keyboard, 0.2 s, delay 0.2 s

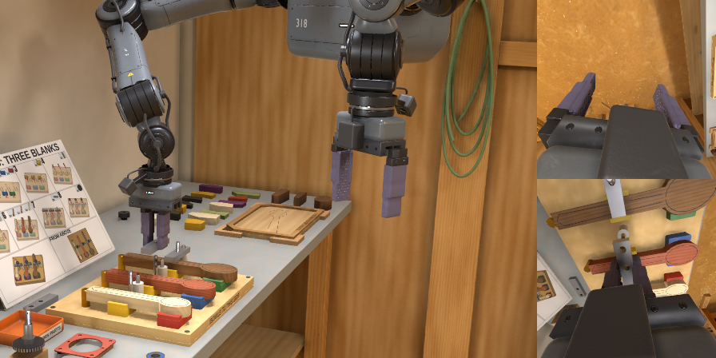R -211 470 1505, 0 100 0, 95 0 -32, 21. L 149 262 1073, 0 100 0, -59 0 81, 94. Base. Camera 1456, 1 22 98, 100 -4 0

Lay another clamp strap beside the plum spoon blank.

R> x21
